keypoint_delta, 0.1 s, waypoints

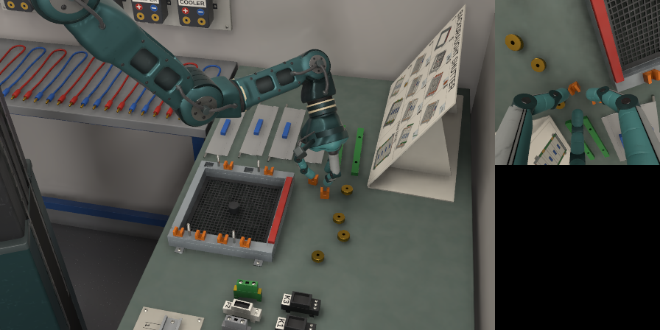R 129 950 1055, 0 100 0, -38 0 93, 31, tips 0 -24 152, 20 12 153, -21 12 153. Base. Camera 1022, -2 66 75, 100 4 0

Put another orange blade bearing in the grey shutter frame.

R498529499502500497498500505t500499500i501500500m500500500 B499500500
